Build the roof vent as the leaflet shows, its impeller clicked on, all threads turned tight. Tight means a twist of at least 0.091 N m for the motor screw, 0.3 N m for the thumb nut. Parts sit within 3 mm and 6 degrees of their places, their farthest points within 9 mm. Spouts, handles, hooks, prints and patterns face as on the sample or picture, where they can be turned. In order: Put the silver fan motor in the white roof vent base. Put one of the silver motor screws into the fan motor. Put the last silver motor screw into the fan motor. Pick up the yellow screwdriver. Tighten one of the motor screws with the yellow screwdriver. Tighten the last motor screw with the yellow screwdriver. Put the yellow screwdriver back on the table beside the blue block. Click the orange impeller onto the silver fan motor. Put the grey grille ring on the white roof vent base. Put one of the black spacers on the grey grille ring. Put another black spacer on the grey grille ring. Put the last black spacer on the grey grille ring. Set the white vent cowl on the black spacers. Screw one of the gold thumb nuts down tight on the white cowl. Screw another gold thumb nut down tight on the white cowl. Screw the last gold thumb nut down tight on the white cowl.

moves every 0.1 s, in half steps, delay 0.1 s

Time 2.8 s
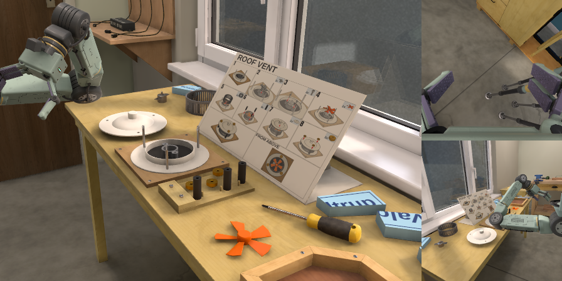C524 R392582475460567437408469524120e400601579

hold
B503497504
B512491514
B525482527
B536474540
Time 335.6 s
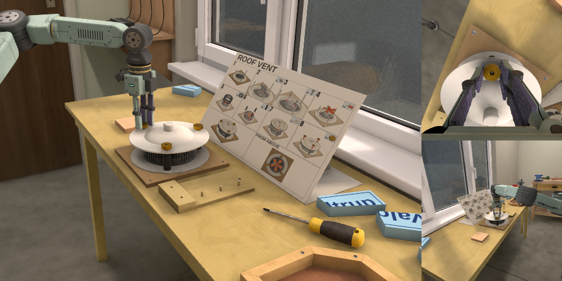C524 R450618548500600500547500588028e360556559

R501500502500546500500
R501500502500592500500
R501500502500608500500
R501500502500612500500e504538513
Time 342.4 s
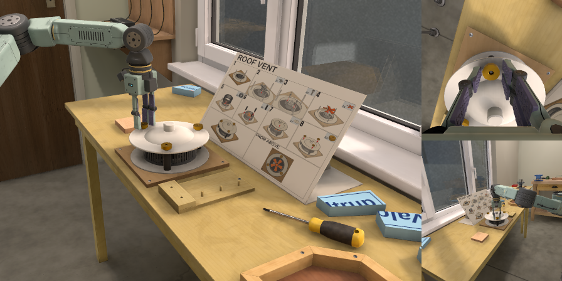C524 R450618548500600500556500583036e360558559

R500500500
hold
hold
R500500500500500500480
hold
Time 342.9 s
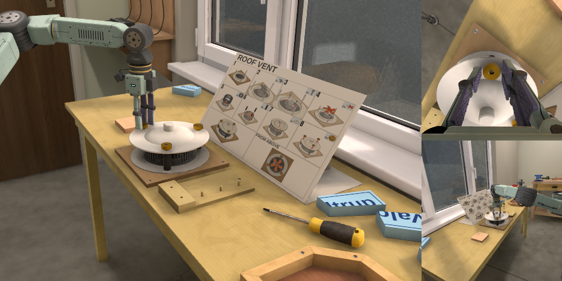C524 R450618548500600500539500592036e360556559

hold
hold
hold
hold
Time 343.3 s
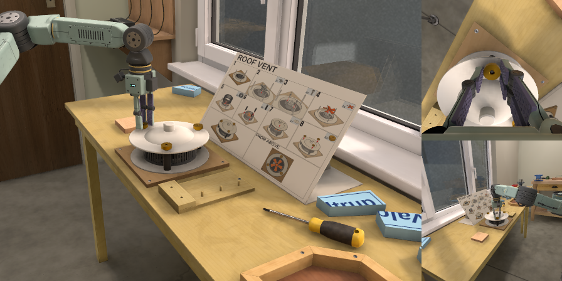C524 R450618548500600500539500592029e360556559

R501500502500524500500
R501500502500566500500e501526510
R501500502500596500500
R501500502500606500500
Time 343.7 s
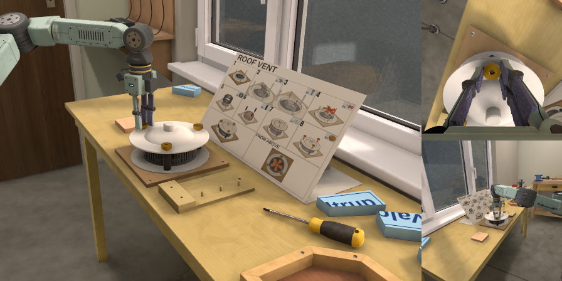C524 R450618548500600500551500586028e360558560

R501500502500608500500
R501500502500606500500
R501500502500606500500
R503500503500606500500
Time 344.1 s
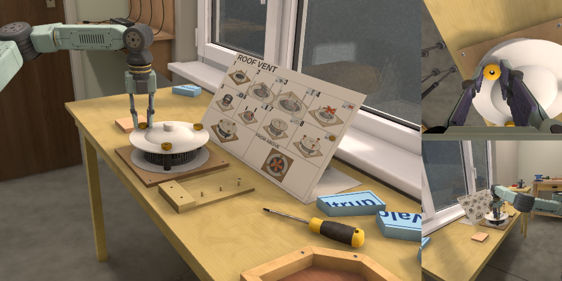C524 R450618548500600500599500515028e361564562

R503500503500608500500e507534508
R503500503499606498500
R503500501499606498500
R503500501499608498500
